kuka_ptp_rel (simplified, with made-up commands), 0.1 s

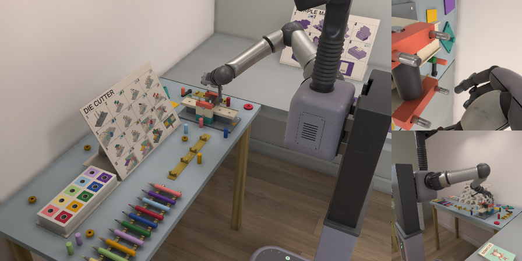R joints 112 52 52 113 -141 -83 57, 526 -279 138, 1 -70 -71, 100 -1 1, 40, tips 12 4 105, 13 75 106, 5 37 62, -8 34 55. Torso joints 764. Base. Camera -120 1081 1007, 38 -71 -59, -88 -47 0

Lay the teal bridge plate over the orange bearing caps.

PTP_REL {A1 -0.30, A2 0.31, A3 1.49, A4 -4.06, A5 3.71, A6 1.13, A7 1.07}
GRIP(26.5)
SET_thumb({thumb_x 0.0, thumb_y 5.2, thumb_z -0.1})
SET_index({index_x 0.0, index_y -4.9, index_z -0.2})
